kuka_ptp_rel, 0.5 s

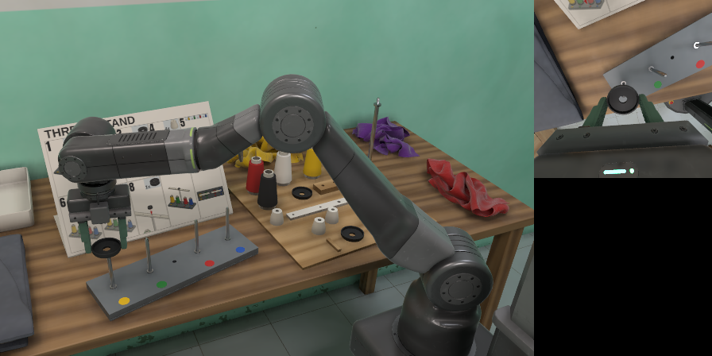R joints -65 53 45 0 82 75, 402 575 136, 0 0 -100, -17 -99 0, 57. Torso joints 357. Base. Camera -488 649 777, 78 -37 -50, -41 -91 3

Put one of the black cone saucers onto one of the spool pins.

PTP_REL {A1 0.00, A2 2.64, A3 3.94, A4 0.00, A5 -6.58, A6 -0.01}
GRIP(53.7)
